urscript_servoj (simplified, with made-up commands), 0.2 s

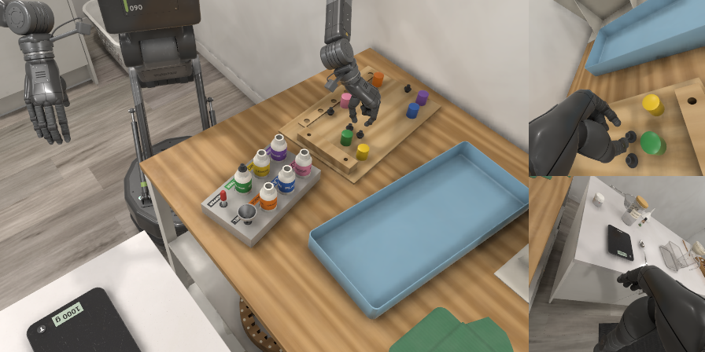R joints 119 51 -105 106 -102 71 -123, 518 -219 317, 0 0 -100, 100 0 0, 96, tips 15 -12 123, 21 106 124, 4 106 125, -13 107 122, -28 104 102. L joints 74 81 -91 98 46 -65 87, 439 551 83, 0 -1 -100, -58 -81 0, 10, tips 14 -29 125, 15 -65 125, 6 -44 74, -10 -40 66, -21 -39 59. Torso joints 313. Base. Camera 1396 43 1081, -62 14 -77, 22 98 0
right: servoj([2.0846, 0.8882, -1.8261, 1.8434, -1.7770, 1.2371, -2.1382])
right: rq_move(0)
right: set_thumb([0.015, -0.012, 0.123])
right: set_index([0.021, 0.106, 0.124])
right: set_middle([0.004, 0.106, 0.125])
right: set_ring([-0.013, 0.107, 0.122])
right: set_little([-0.028, 0.104, 0.102])
left: servoj([1.2989, 1.4138, -1.5918, 1.7095, 0.8003, -1.1400, 1.5166])
left: rq_move(229)
left: set_thumb([0.014, -0.029, 0.125])
left: set_index([0.015, -0.065, 0.125])
left: set_middle([0.006, -0.044, 0.074])
left: set_ring([-0.010, -0.040, 0.066])
left: set_little([-0.021, -0.039, 0.059])
set_torso([0.313])
set_base([0.000, 0.000, 0.0000])

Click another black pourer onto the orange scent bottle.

left: servoj([1.2740, 1.4187, -1.6014, 1.6847, 0.7880, -1.0951, 1.5178])
left: set_thumb([0.015, -0.029, 0.125])
left: set_middle([0.006, -0.043, 0.074])
set_base([0.000, 0.000, -0.0001])
